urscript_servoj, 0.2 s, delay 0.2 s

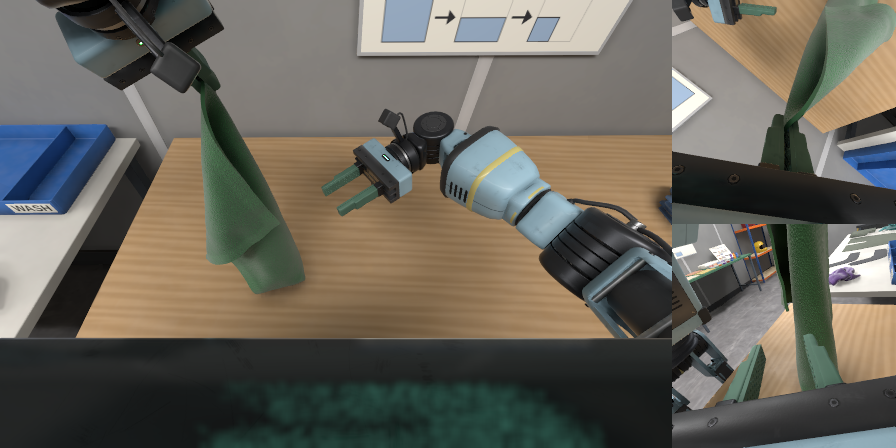R joints 67 17 -61 57 132 -87 -91, 461 -1 1028, -49 84 -24, 86 51 0, 44. L joints 136 44 -103 122 88 -74 -75, 438 150 1251, 57 -11 -82, -33 88 -34, 3. Torso joints 517. Base. Head 0 52. Camera 87 0 1434, 62 0 -79, 0 -100 0
servoj([1.1681, 0.2899, -1.0714, 0.9882, 2.3034, -1.5170, -1.5918]) # right
rq_move(154) # right
servoj([2.3752, 0.7672, -1.7994, 2.1295, 1.5347, -1.2839, -1.3028]) # left
rq_move(248) # left
set_torso([0.517])
set_base([0.000, 0.000, 0.0000])
set_head([0.0001, 0.9076])

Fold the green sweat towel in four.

servoj([2.3751, 0.7675, -1.7991, 2.1298, 1.5345, -1.2833, -1.3044]) # left
rq_move(250) # left
